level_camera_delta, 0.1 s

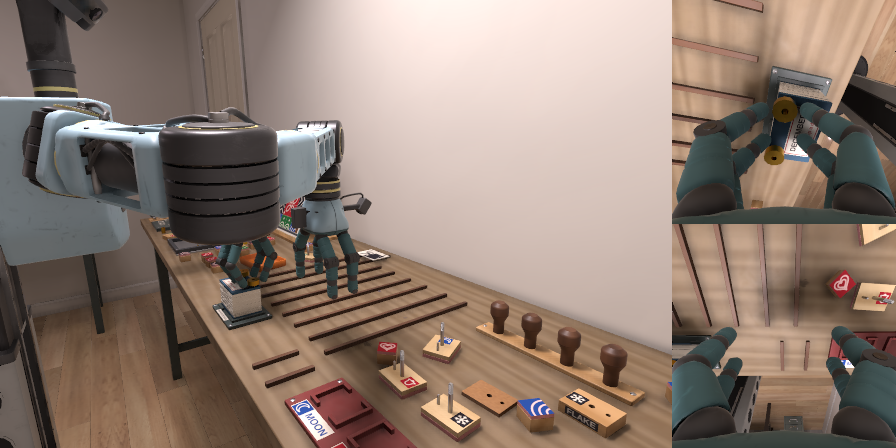R -27 231 627, -1 100 0, 52 1 -86, 94, tips 19 -55 131, 19 55 131, -19 55 131, -19 -55 131. L -189 275 768, -1 100 0, -74 0 -67, 30, tips 19 23 131, 19 -23 131, -19 -22 131, -19 22 131. Base. Camera 357, -1 22 98, 100 4 0

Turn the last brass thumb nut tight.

R500500500500500500501t500500500i500500500m500500500r500500500 L499475501500500500499t500499500i500500500m500500500r500500500 B500500500
